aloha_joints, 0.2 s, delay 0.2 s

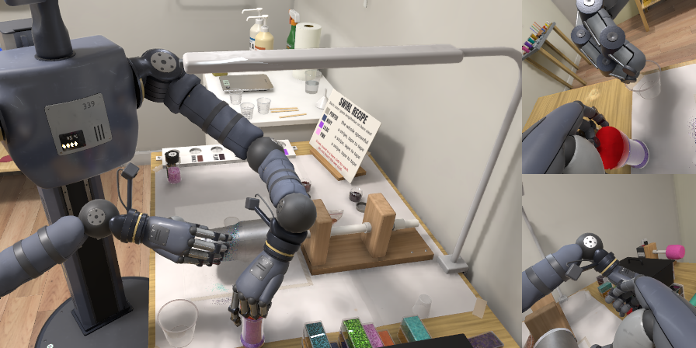R joints 45 27 -69 122 7 -46 105, 459 115 212, 7 86 -51, 97 7 25, 61, tips 15 9 125, 21 84 125, 4 85 125, -13 85 122, -28 87 109. L joints 57 27 -48 76 79 -84 -51, 585 121 106, -1 9 -100, -8 99 9, 49, tips 15 -3 124, 15 -90 125, 6 -43 74, -10 -40 66, -21 -39 60. Torso joints 661. Base. Camera 1021 -251 811, -63 54 -56, 64 77 3
[0.987, 0.468, -0.835, 1.319, 1.377, -1.462, -0.884, 0.51, 0.015, -0.003, 0.124, 0.015, -0.090, 0.125, 0.006, -0.043, 0.074, -0.010, -0.040, 0.066, -0.021, -0.039, 0.060, 0.784, 0.480, -1.197, 2.134, 0.124, -0.797, 1.831, 0.63, 0.015, 0.009, 0.125, 0.021, 0.084, 0.125, 0.004, 0.085, 0.125, -0.013, 0.085, 0.122, -0.028, 0.087, 0.109, 0.661, 0.000, 0.000, 0.000]

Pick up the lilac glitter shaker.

[0.984, 0.468, -0.835, 1.318, 1.376, -1.460, -0.886, 0.44, 0.016, -0.008, 0.120, 0.016, -0.082, 0.114, 0.006, -0.043, 0.074, -0.010, -0.040, 0.066, -0.021, -0.039, 0.060, 0.784, 0.480, -1.197, 2.134, 0.124, -0.796, 1.831, 0.63, 0.015, 0.009, 0.125, 0.021, 0.085, 0.125, 0.004, 0.085, 0.125, -0.012, 0.085, 0.122, -0.027, 0.087, 0.109, 0.661, 0.000, 0.000, 0.000]
